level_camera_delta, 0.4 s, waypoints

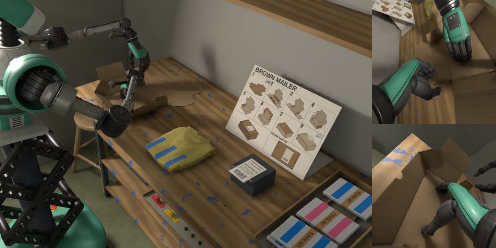R -273 1049 1656, 1 100 0, -44 0 90, 96, tips 15 -16 120, 21 111 121, 3 117 119, -13 114 117, -28 111 97. L -244 957 1830, -13 98 11, -73 -17 66, 32, tips 15 -23 124, 21 -71 125, 4 -71 125, -12 -71 121, -28 -74 109. Base. Camera 1060, 0 58 82, 100 0 0

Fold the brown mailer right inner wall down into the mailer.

R501513496496500500500t500506502i500497501m501494503r500499501l500500500 L503529499500500500493t500497500i500505500m500505500r500505500l500505500
